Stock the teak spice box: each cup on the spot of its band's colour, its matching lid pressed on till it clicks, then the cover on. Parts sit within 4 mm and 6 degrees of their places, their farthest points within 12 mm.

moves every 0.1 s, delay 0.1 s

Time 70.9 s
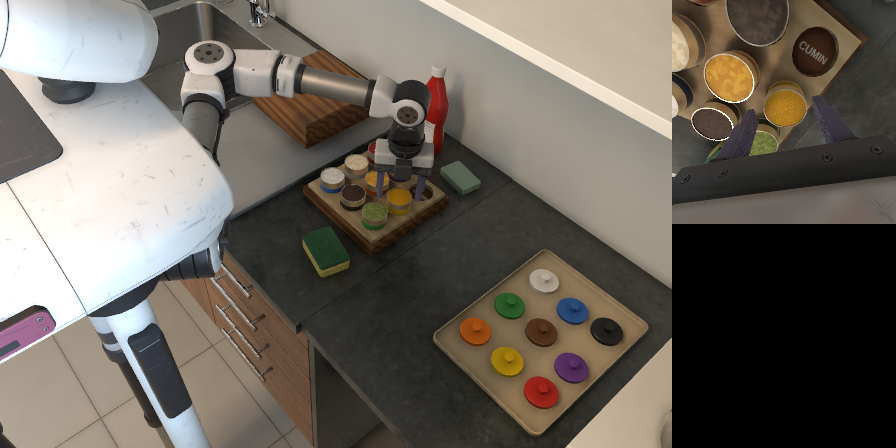C548 R534717472500600500600500490068e446653483

R477474509500499500500
R463484515
R453493519500499500500
R447499522
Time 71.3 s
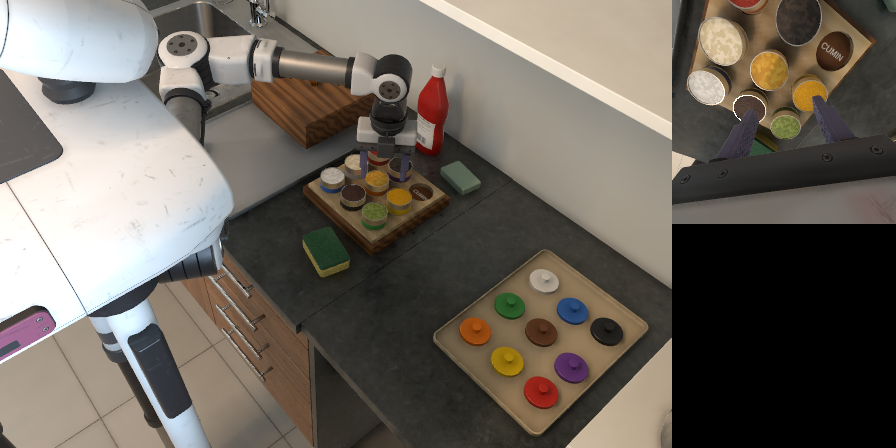C548 R521709477500600500600500491068e431649481

R446502522500499500500
R446503522
R447503522500499501500
R446504522500498501500
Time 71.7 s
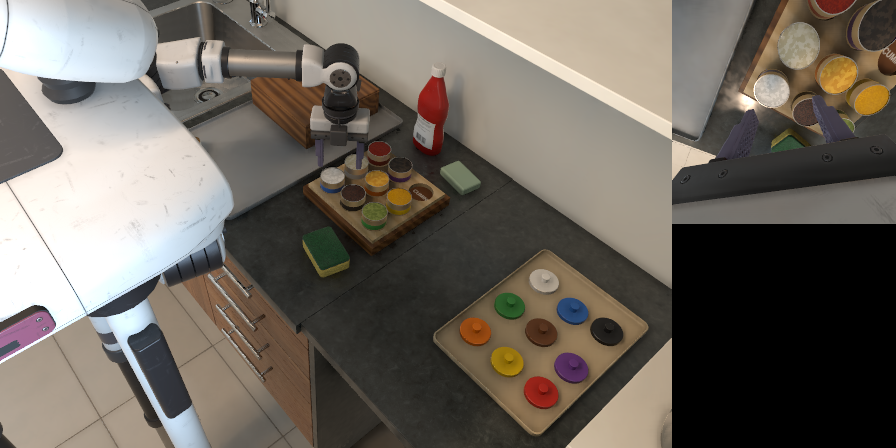C548 R498710486500600500600500492068e409651475

R446505522
R446505522
R446505522500499500500
R446506522
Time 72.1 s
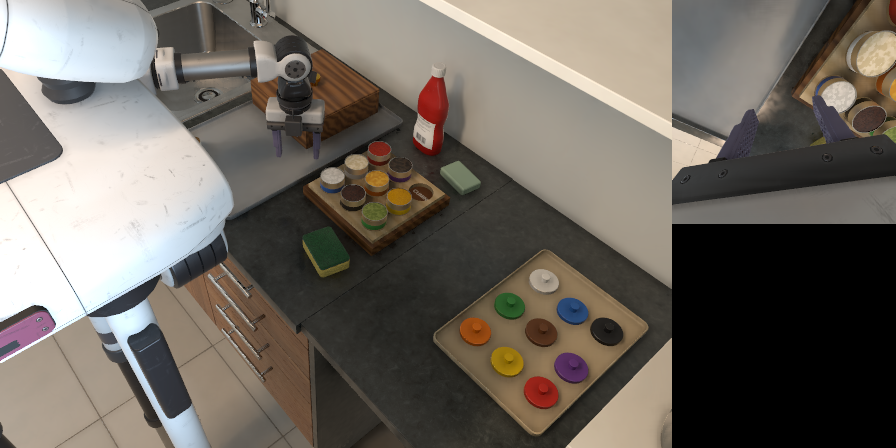C548 R476712494500600500600500494068e391653464

R446506522500498500500
R447507522
R447507522
R447508522500499501500
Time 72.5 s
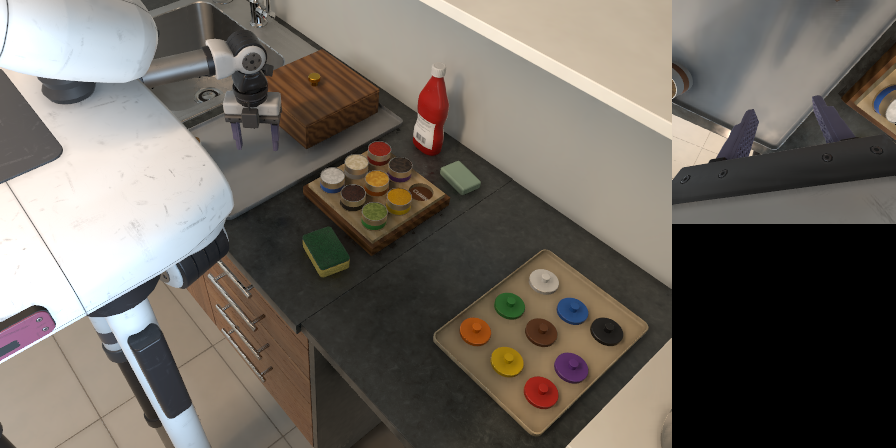C548 R454715503501600500600499496068e379656453

R446509522
R447509522500499501500
R448509521500499500500
R451510520500498500500
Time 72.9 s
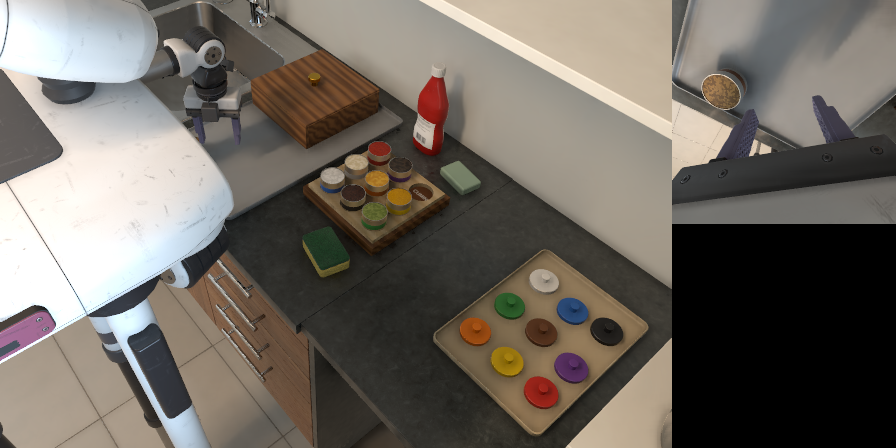C548 R432718511500600500600500497068e372659445

R456510518
R467508514
R479505509
R490503504
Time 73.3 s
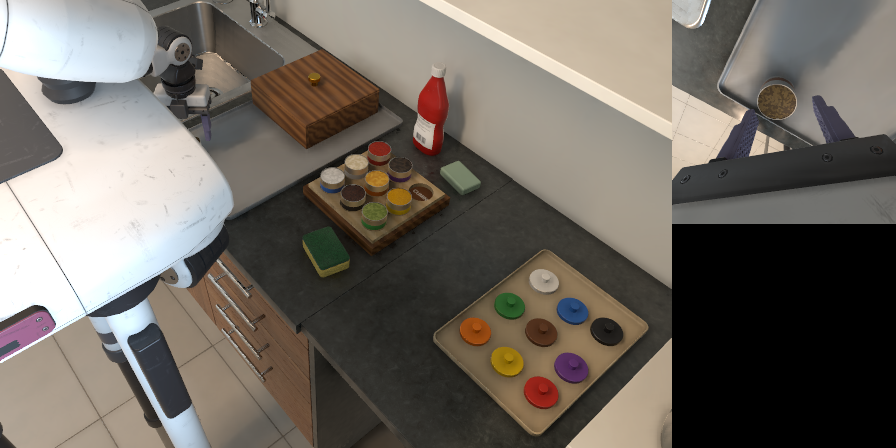C548 R418722517500600500600500498068e370661441

R497501501
hold
hold
R501504500
R501509500
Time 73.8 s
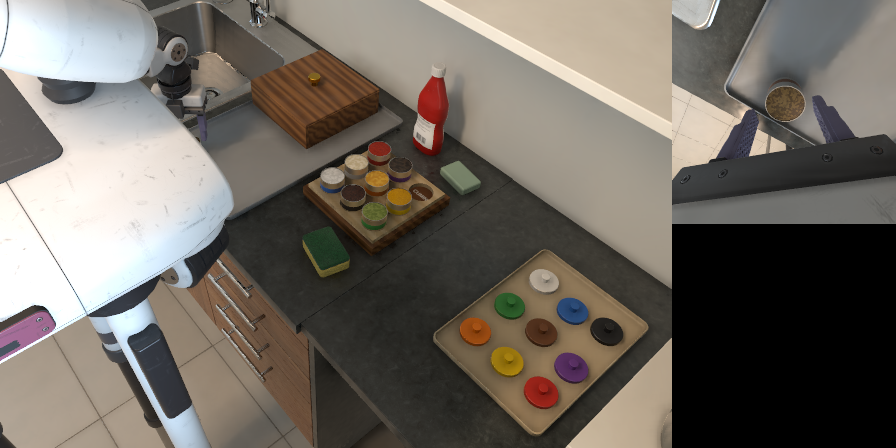C548 R417722517500600500600500499068e370661441

R500516499
R500519499
R500515500
R500509500500500500460
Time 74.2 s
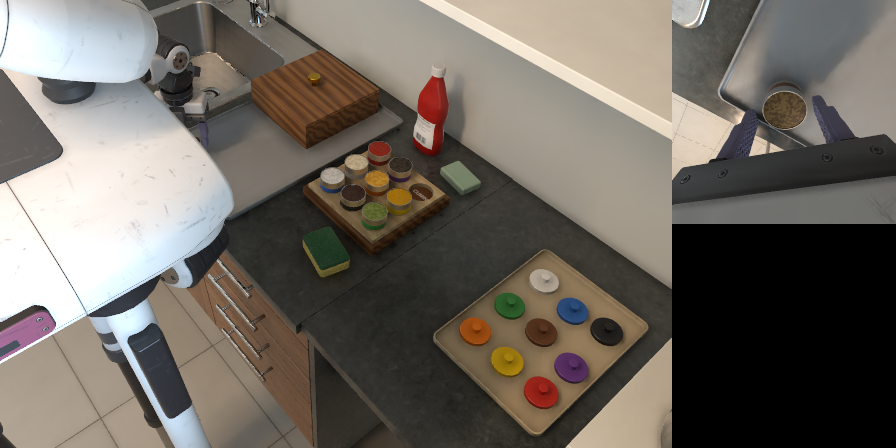C548 R417729517500600500600500499068e370664441

R500504500500500500460
R500502500500500500460
R500501500
R500501500500500500460
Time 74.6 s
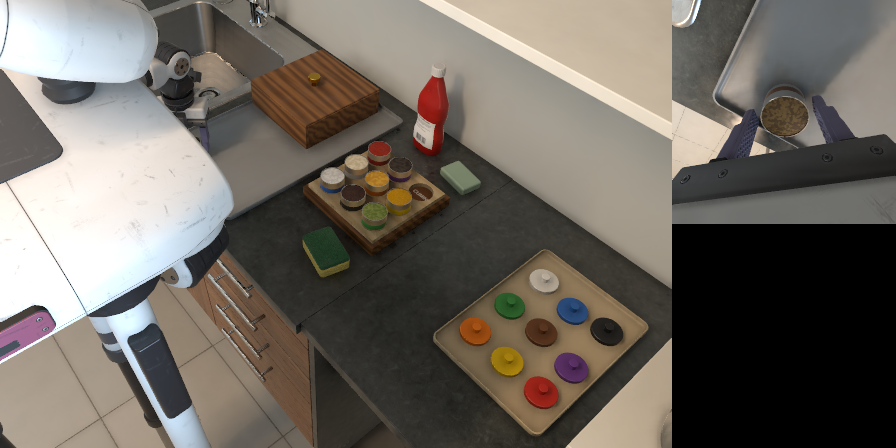C548 R417730517500600500600500499053e370665441

R500500500500500500490
R500500500500500500490e499504501
R500500500500500500490
hold
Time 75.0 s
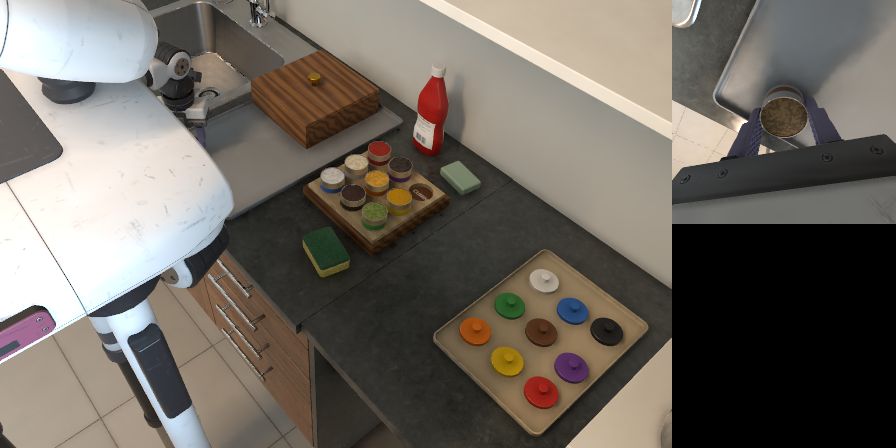C548 R417730517500600500600500499051e370666441

hold
hold
R501495500
R504489499
R512482496
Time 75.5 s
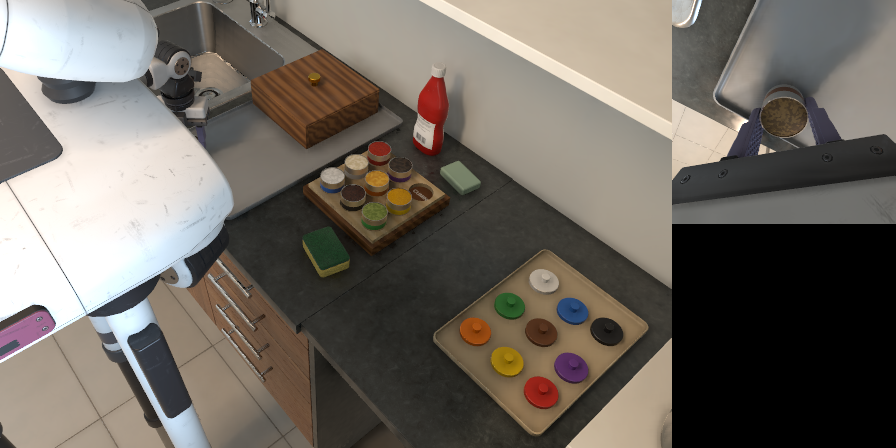C548 R418728517500600500600500498051e370665441

R522479493
R536479490500501500500
R546482488
R552485485500501500500
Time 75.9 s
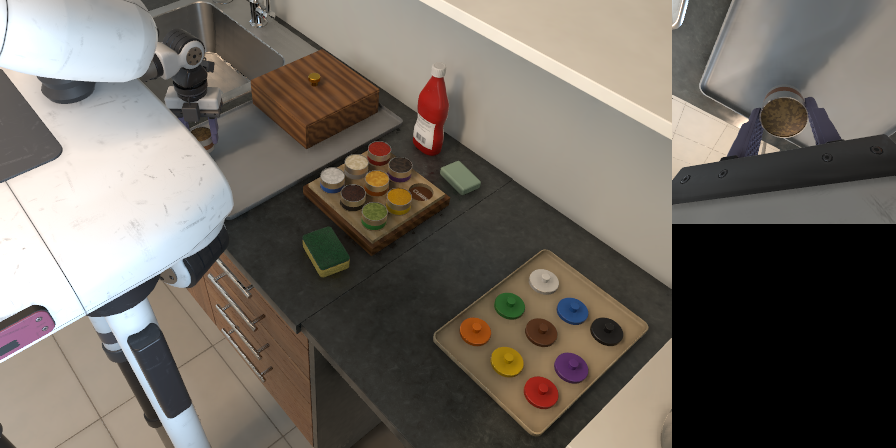C548 R431720513500600500600500498051e373660445

R553487485500501500500
R554488484
R555488484499501499500
R555488484499502499500
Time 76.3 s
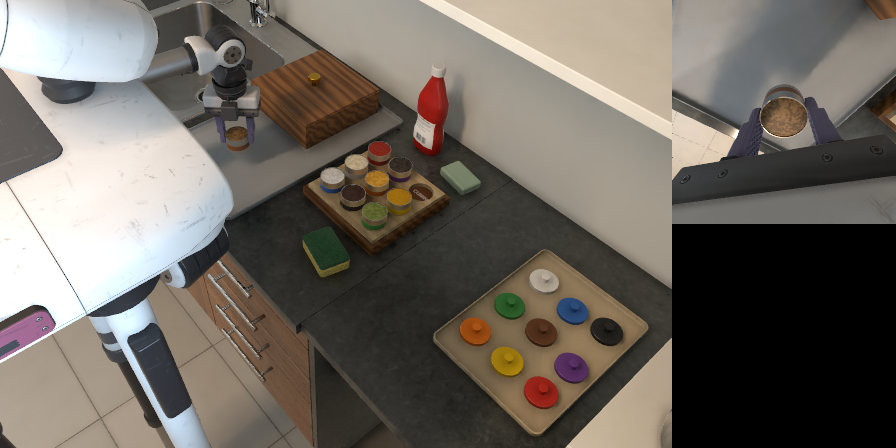C548 R453715507500600500600500497051e381657455

R554489485
R554490485500501500500
R555490484500501500500
R555491484
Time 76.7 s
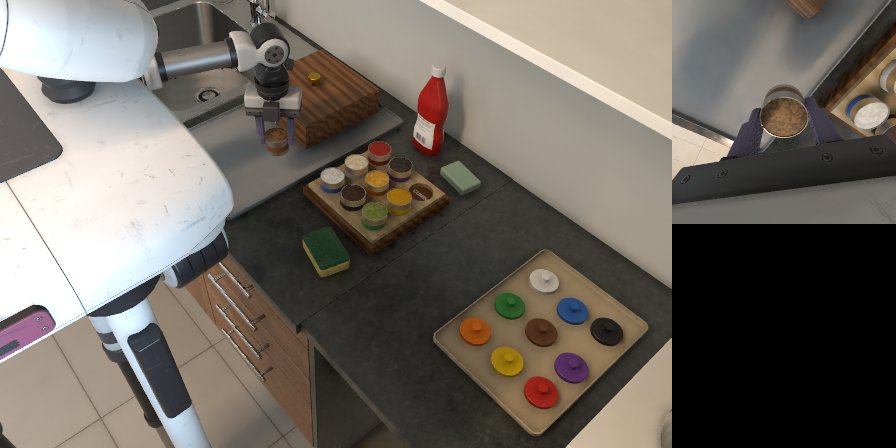C548 R476711501500600499600500495051e394653466

R555492485500501500500
R555495485500501499500
R556497484500501499500
R555500484500501500500
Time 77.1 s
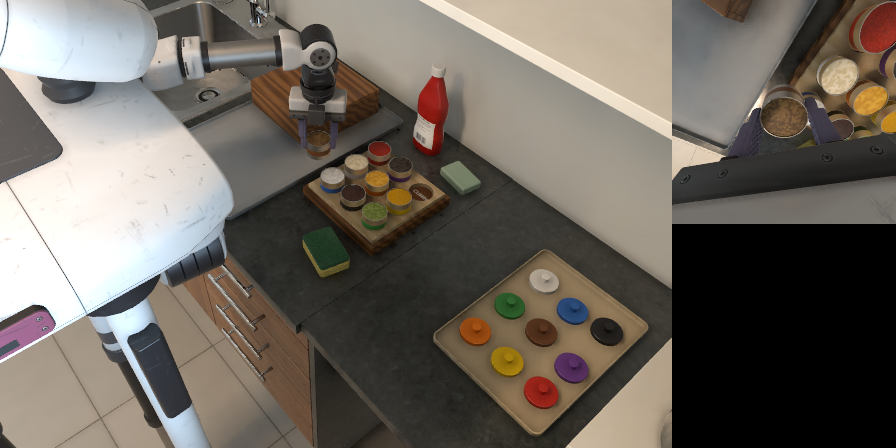C548 R498709495500600499600500494051e411651476

R555501484500502500500
R555502485
R555503485
R555503484501501500500
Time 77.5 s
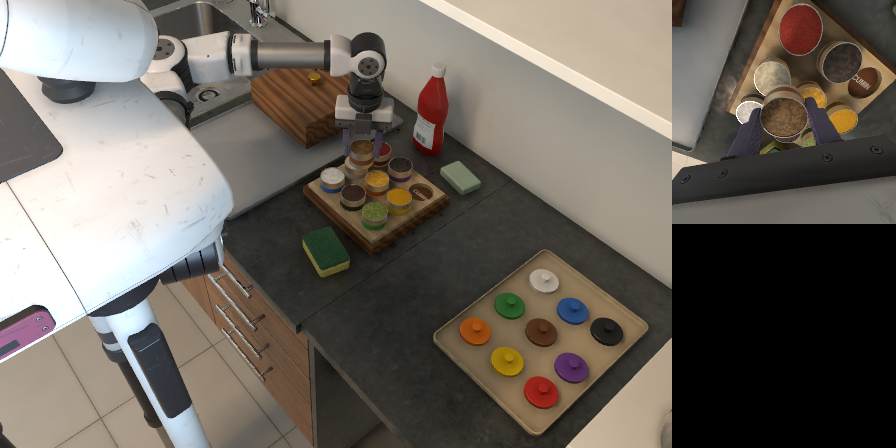C548 R521709489500600499600500492051e432651482

R555504484
R552504485500501499500
R545506487500501499500
R533505490
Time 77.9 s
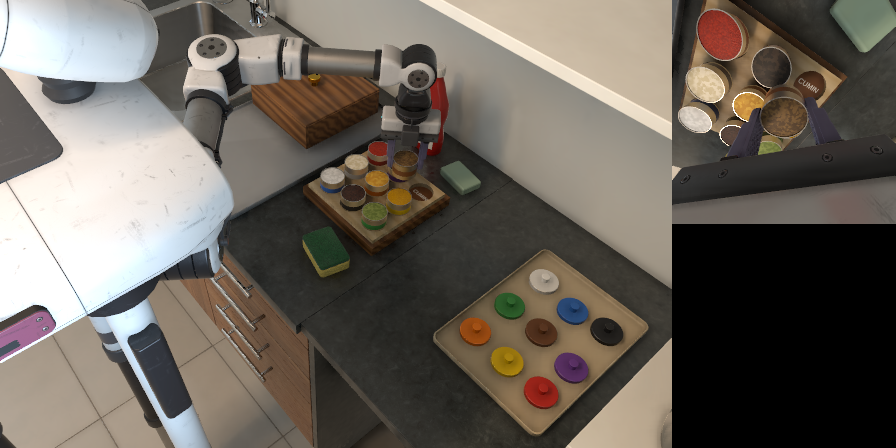C548 R542711484500600500600500490051e453652483

R522504494
R510502497
R503500499
hold
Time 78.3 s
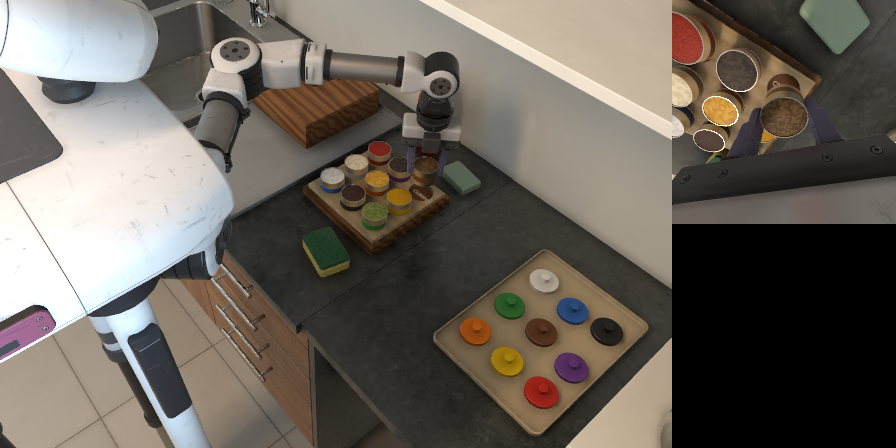C548 R548713482500600500600500490051e458652483

hold
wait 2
R500505501
R500512501
R500520501
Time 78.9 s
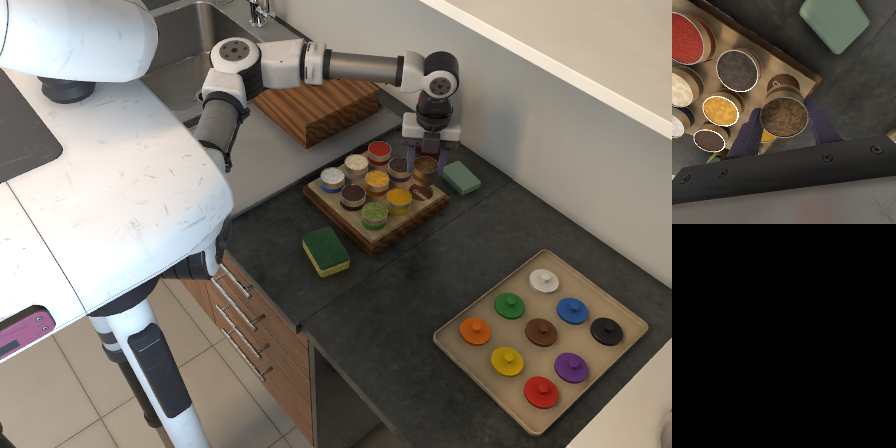C548 R548714482500600500600500490051e458653483

R500524500
R500522500
R500518500
R500511500
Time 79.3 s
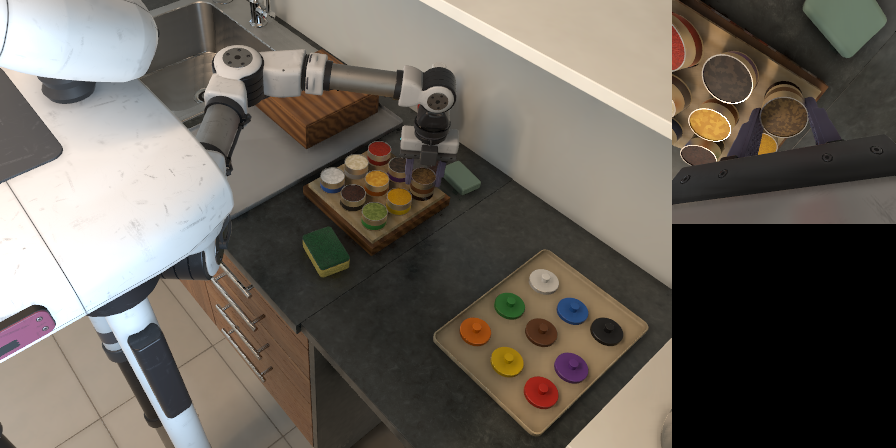C548 R548723483500600500599500490051e459658483

R500507500500500500517
R500503500
hold
hold
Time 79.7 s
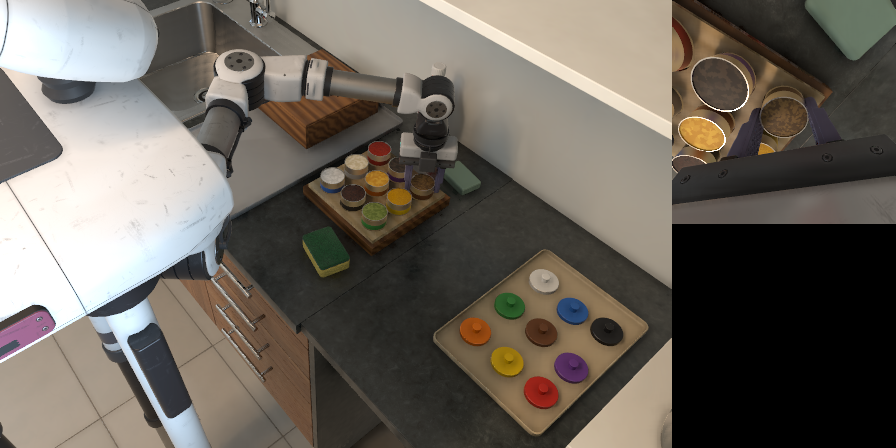C548 R548725482500600500599500490051e459659483

hold
hold
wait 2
R500495500
R500488500
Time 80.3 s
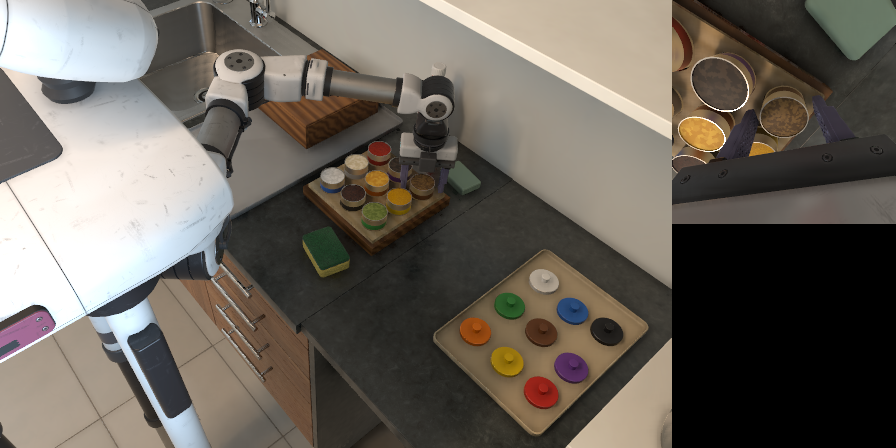C548 R548725482500600500599500490068e459658483

R500476499
R502469496500500500466
R507469487
R513477476e515491496
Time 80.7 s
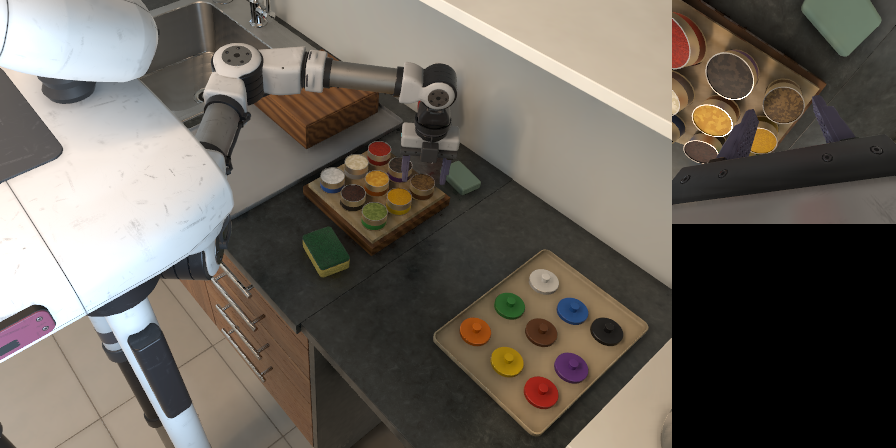C548 R549715481500600500600500490068e459653483

R519488464
R523499455
R526505450
R527508449
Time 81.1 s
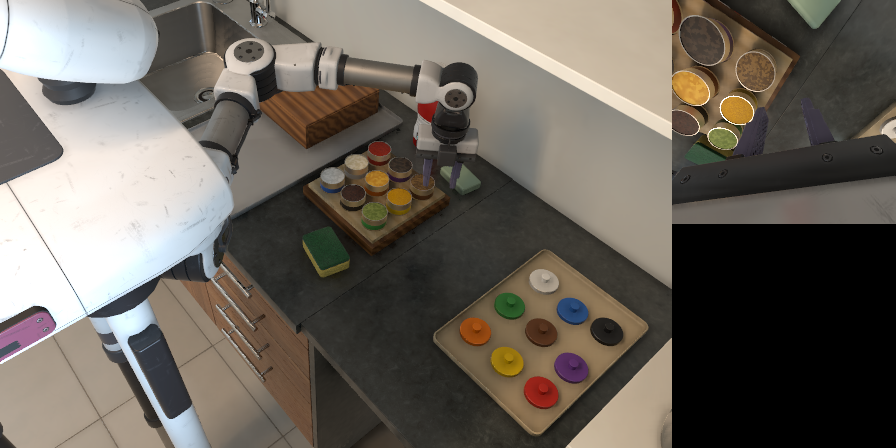C548 R557711466500600500599500490034e470652480

R527510448
R526511449
R526513449
R526514450
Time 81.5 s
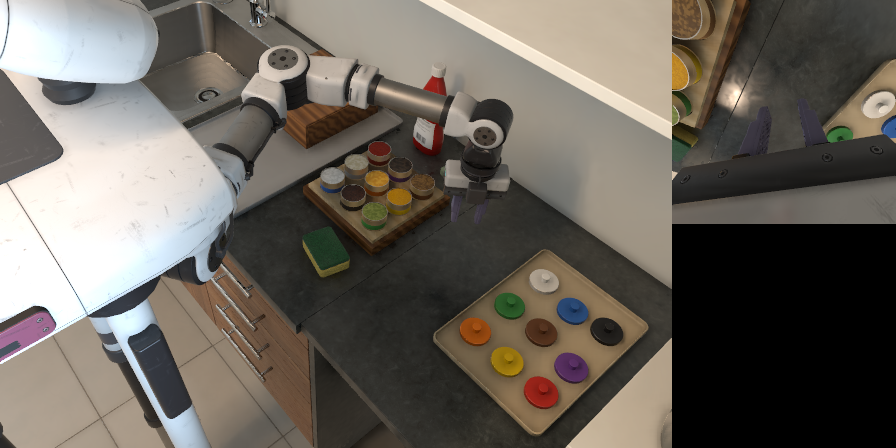C548 R568715445500600500600500490034e486653475

R526515450
R526516451
R524516454
R521516460
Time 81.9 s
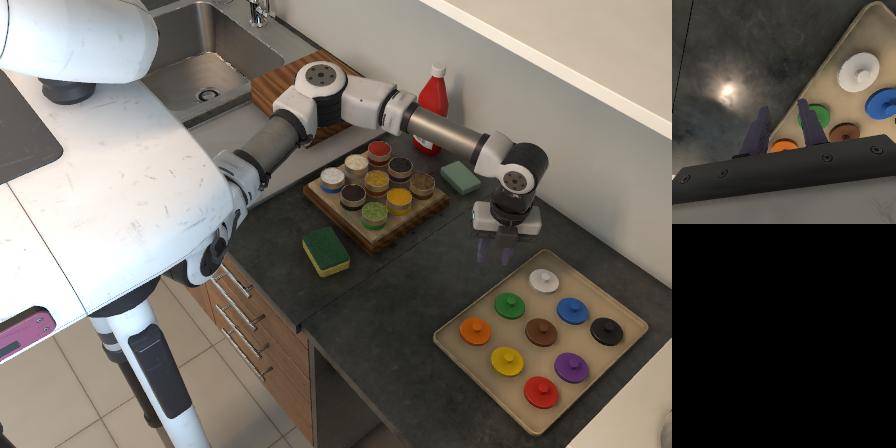C548 R579722425500600500600500490034e502656465

R515513471
R510509481
R505504491
hold
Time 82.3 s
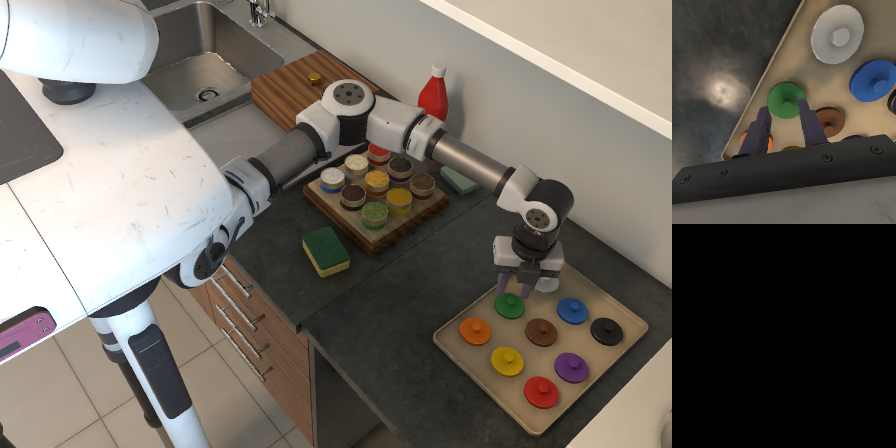C548 R585727414500600500600500490034e508659460

hold
hold
R499503500
R499507500
R499512500
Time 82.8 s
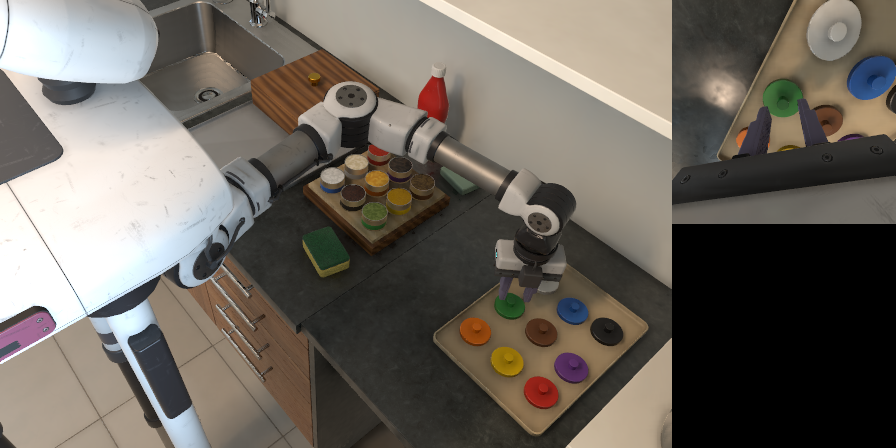C548 R585727414500600500599500490034e508659460

R500513500
R500511500
R500506500500500500466
R500503500
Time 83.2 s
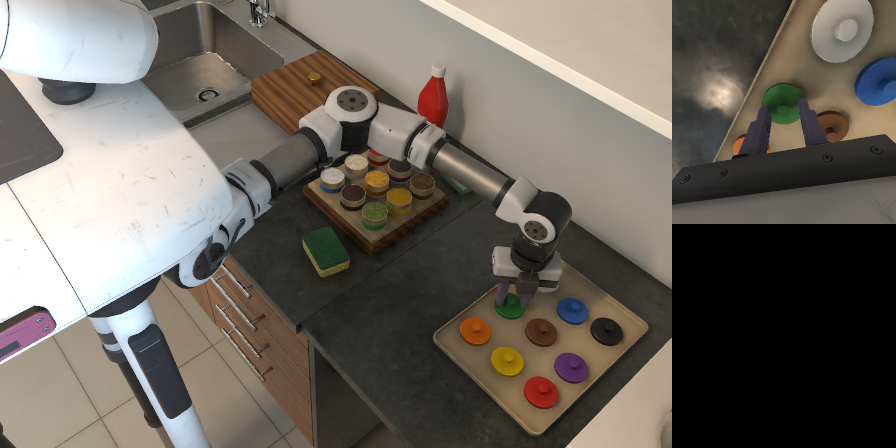C548 R585732414500600500599500490034e509662460

R500502500
hold
hold
hold
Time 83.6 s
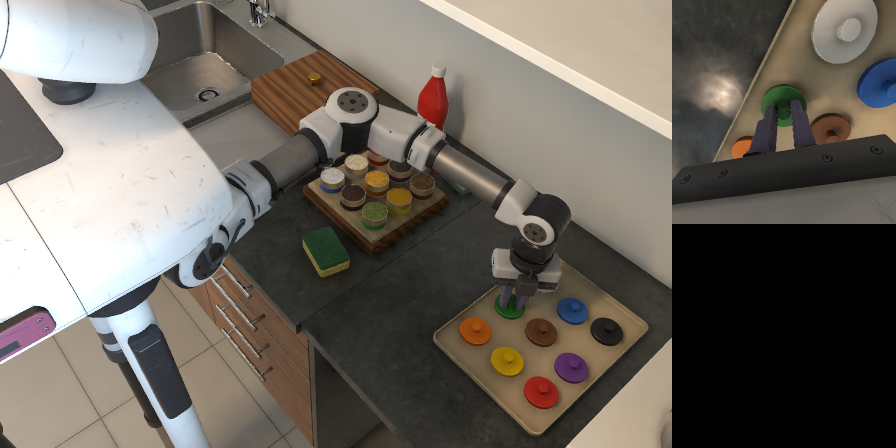C548 R585733414500600500599500490014e509662460

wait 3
R499495501
R497488502
R490481508
R481477514
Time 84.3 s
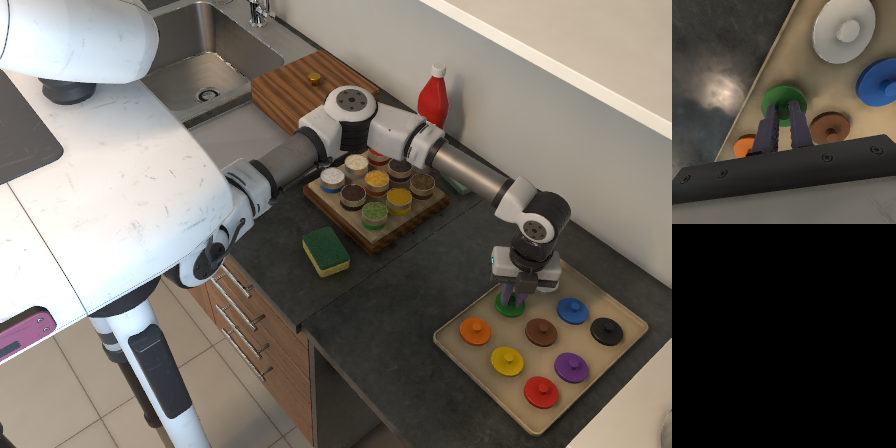C548 R584730415500600500599500490014e507659461

R470476523
R462479529
R457482533
R455484535e451493527
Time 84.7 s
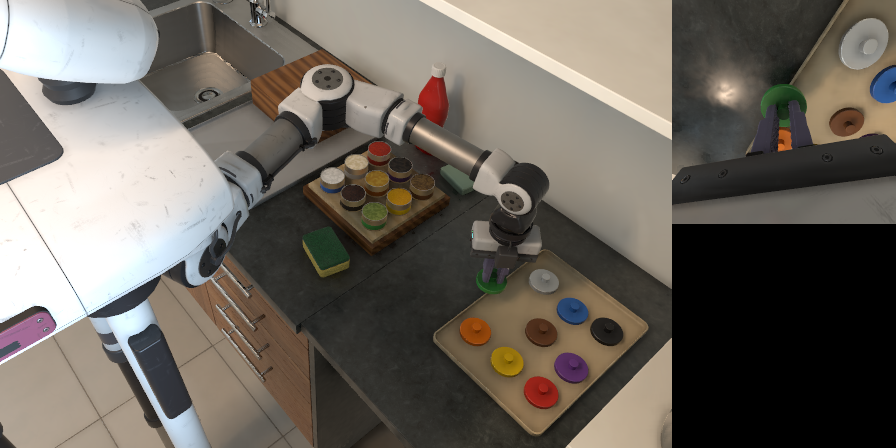C548 R571721424501600500599499490014e491654472

R454486535
R454488536
R454490536
R454491536
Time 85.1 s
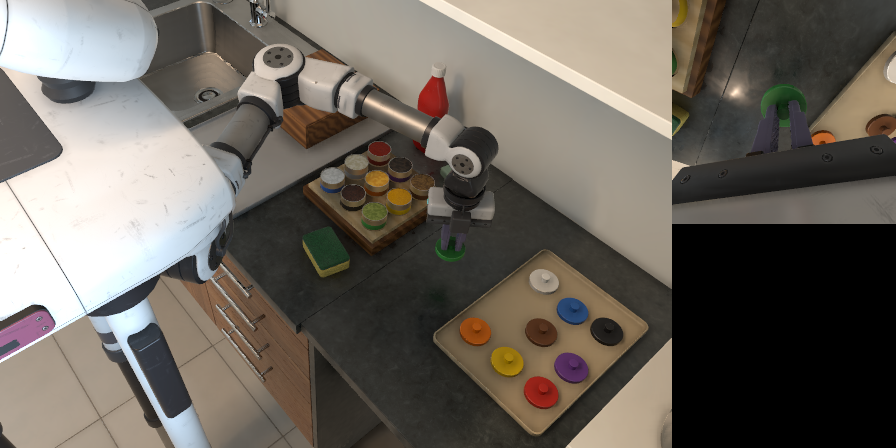C548 R552715438501600500600499490014e469651480

R454492536
R454495535
R456498533
R461500529
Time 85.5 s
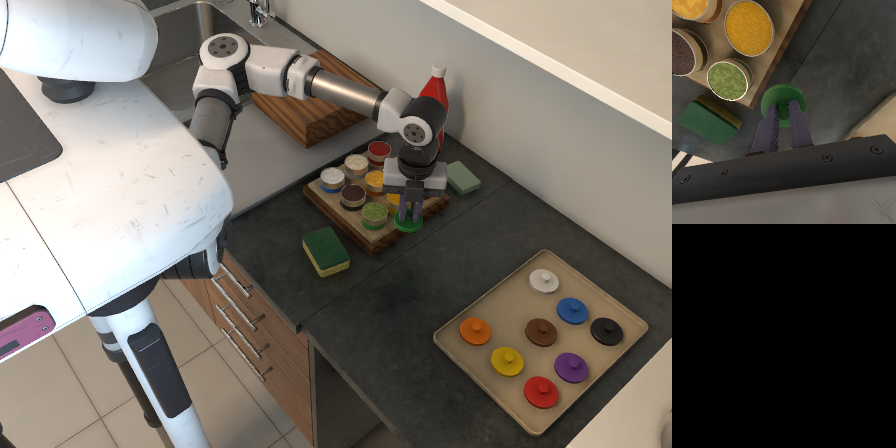C548 R533712452501600500599499490014e445651483

R471502522
R481502515
R491502507
hold
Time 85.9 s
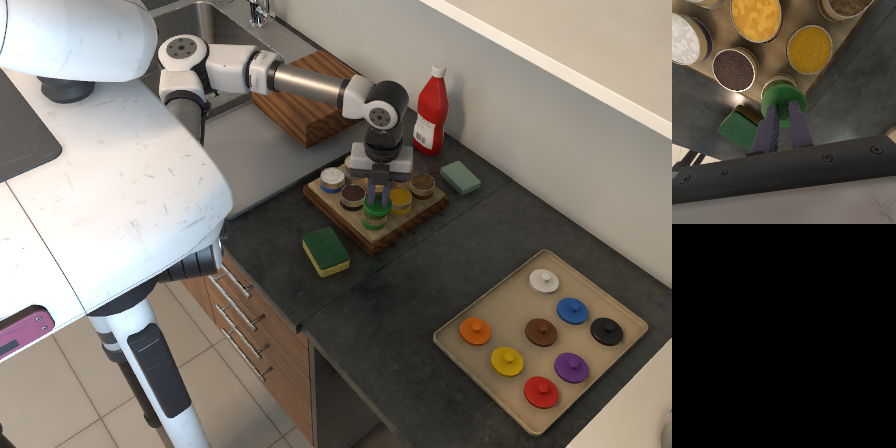C548 R522713461500600500600500490014e434651482

hold
hold
R501504500
R501508499
